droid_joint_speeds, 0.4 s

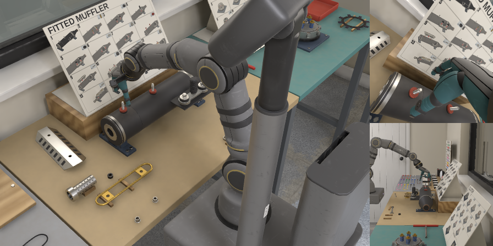R joints -13 13 -16 104 -7 27 20, 548 -18 997, 1 3 -100, 96 -26 0, 54, tips 13 -8 104, 13 81 105, 5 37 62. Torso joints 523. Base. Camera -328 648 1828, 51 -55 -66, -74 -68 0

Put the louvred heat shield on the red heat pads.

[-0.36, 0.06, -0.22, -0.06, -0.33, 0.20, 1.08, 0.68, 0.000, 0.039, 0.001, 0.000, -0.039, 0.001, 0.000, 0.000, 0.000, 0.000, 0.000, 0.000, 0.000]
